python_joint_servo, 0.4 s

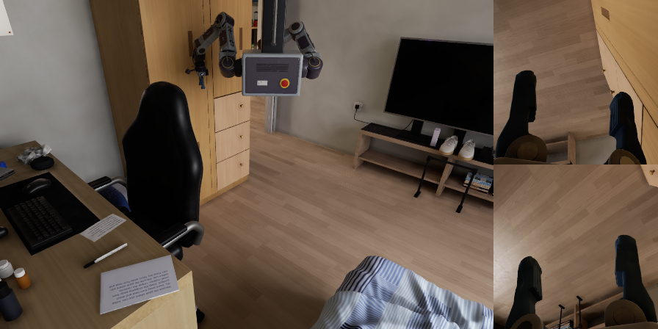R joints 132 -9 65 99 51 -36 86, 308 42 392, 0 1 -100, 90 43 0, 72. L joints 145 1 -50 118 -35 -32 83, 308 404 387, 5 -3 -100, 96 29 4, 72. Torso joints 505. Base. Camera -1621 132 847, 88 -1 -47, 0 -100 1
right.servo_j([2.308, -0.151, 1.137, 1.723, 0.892, -0.635, 1.493])
right.gripper.move(0.072)
left.servo_j([2.530, 0.010, -0.879, 2.052, -0.604, -0.554, 1.441])
left.gripper.move(0.072)
torso.move(0.505)
base.move(0.000, 0.000, 0.000)

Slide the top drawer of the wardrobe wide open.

right.servo_j([2.308, -0.150, 1.137, 1.724, 0.892, -0.635, 1.493])
left.servo_j([2.530, 0.009, -0.878, 2.051, -0.604, -0.555, 1.442])
base.move(0.060, 0.000, 0.215)
